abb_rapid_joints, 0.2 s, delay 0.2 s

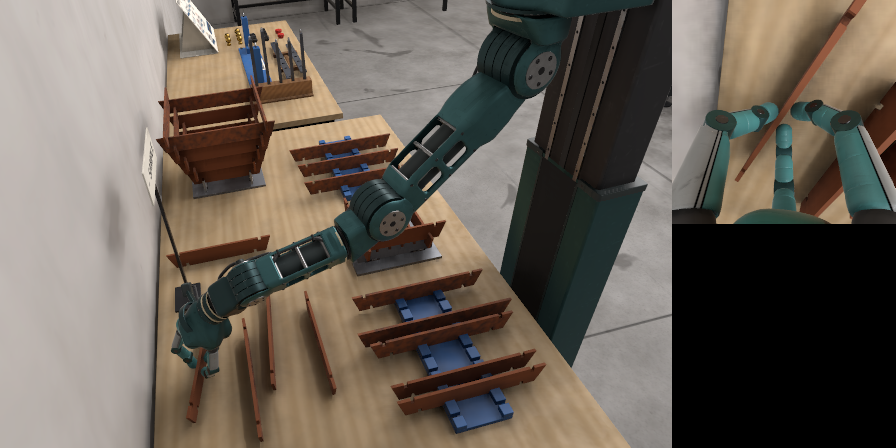R joints -8 44 39 -31 -35 -140, 715 44 39, 24 -6 -97, -94 23 -24, 16, tips 0 -16 153, 15 8 153, -15 8 152. Torso joints 657. Base. Camera 602 709 851, -20 -76 -62, -96 29 -5
MoveAbsJ [-8.1,44.1,39.3,-31.3,-35.5,-140.3], vmax, fine, tool0;
g_MoveTo 16.5;
Set_thumb [0.0,-15.9,152.6];
Set_index [14.6,8.4,152.6];
Set_middle [-14.6,8.4,152.4];
Set_torso [656.8];
Set_base [0.0,0.0,0.0];

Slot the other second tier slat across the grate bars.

MoveAbsJ [-8.2,44.2,38.9,-31.6,-35.3,-140.0], vmax, fine, tool0;
g_MoveTo 0.0;
Set_thumb [0.0,-15.8,152.7];
Set_index [7.6,4.3,152.8];
Set_middle [-7.9,4.4,152.6];
